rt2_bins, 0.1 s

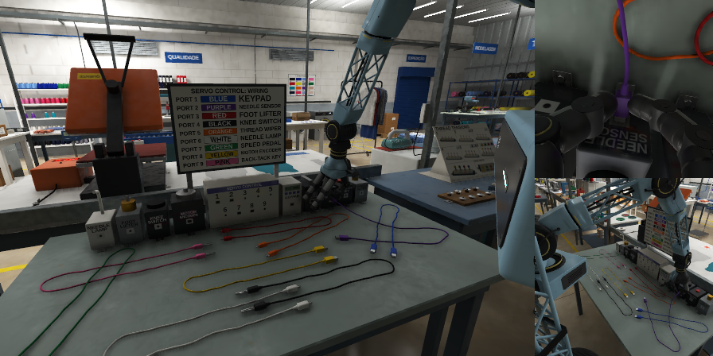R 612 -507 62, 10 -13 -99, 40 91 -8, 8, tips 0 -18 175, 30 122 159, 0 14 177, -30 122 159. Camera 196 412 451, 61 -73 -30, -77 -64 -1

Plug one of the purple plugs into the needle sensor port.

0 130 126 128 127 126 132 255 128 128 128 128 128 128 128 128 128 128 128 128
